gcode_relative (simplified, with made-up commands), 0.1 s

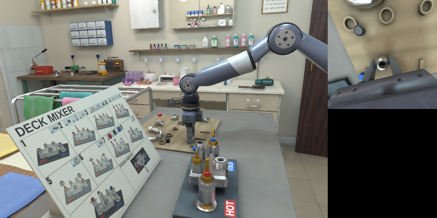R 686 35 22, 0 0 -100, 6 -100 0, 39. Base. Camera 473 920 416, 33 -90 -28, -94 -33 -4

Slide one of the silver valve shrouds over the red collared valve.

G91 G1 X-0.5 Y2.9 Z12.1 A0.0 B0.0 C0.0 S33.1
